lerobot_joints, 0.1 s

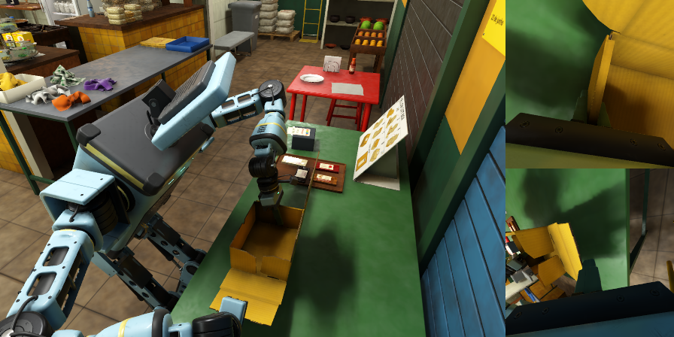R joints 126 71 -93 100 125 -74 22, 493 -308 110, -3 60 -80, 3 -80 -60, 0. L joints 147 32 -121 124 72 -58 102, 487 105 54, 38 -12 -92, 4 -99 14, 9. Torso joints 317. Base. Camera 643 -661 810, -26 78 -57, 94 33 1
{"right_j1.pos": 125.8, "right_j2.pos": 70.8, "right_j3.pos": -92.7, "right_j4.pos": 100.0, "right_j5.pos": 125.2, "right_j6.pos": -74.4, "right_j7.pos": 21.8, "right_grip.pos": 0, "left_j1.pos": 146.6, "left_j2.pos": 31.6, "left_j3.pos": -121.2, "left_j4.pos": 124.5, "left_j5.pos": 71.5, "left_j6.pos": -57.8, "left_j7.pos": 102.1, "left_grip.pos": 8, "t1.pos": 317.4, "forward.pos": 0.0, "left.pos": 0.0, "turn_left.pos": 0.0}

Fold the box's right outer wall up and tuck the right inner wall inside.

{"right_j1.pos": 128.2, "right_j2.pos": 70.0, "right_j3.pos": -92.5, "right_j4.pos": 100.9, "right_j5.pos": 125.8, "right_j6.pos": -75.1, "right_j7.pos": 24.6, "right_grip.pos": 1, "left_j1.pos": 146.4, "left_j2.pos": 29.6, "left_j3.pos": -121.4, "left_j4.pos": 123.5, "left_j5.pos": 72.2, "left_j6.pos": -59.0, "left_j7.pos": 102.4, "left_grip.pos": 1, "t1.pos": 316.1, "forward.pos": -0.1, "left.pos": 0.0, "turn_left.pos": 0.0}
